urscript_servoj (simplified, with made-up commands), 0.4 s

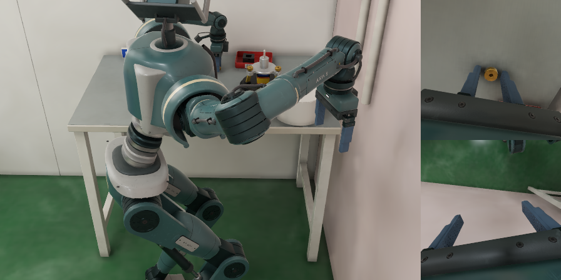R joints 4 119 15 113 124 -95 28, 331 -374 316, 0 0 -100, 0 100 0, 110. L joints 67 87 -85 75 93 -72 -38, 359 620 19, 0 1 -100, 44 90 0, 37. Torso joints 299. Base. Camera -213 -1224 977, 23 79 -57, 96 -29 -2
right: servoj([0.0664, 2.0702, 0.2679, 1.9789, 2.1624, -1.6524, 0.4853])
right: rq_move(0)
left: servoj([1.1611, 1.5105, -1.4865, 1.3031, 1.6291, -1.2550, -0.6688])
left: rq_move(169)
set_torso([0.299])
set_base([0.000, 0.000, 0.0000])

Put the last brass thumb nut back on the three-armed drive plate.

left: servoj([1.1581, 1.5092, -1.4871, 1.3024, 1.6295, -1.2518, -0.6773])
left: rq_move(222)
set_base([0.000, 0.000, -0.0002])
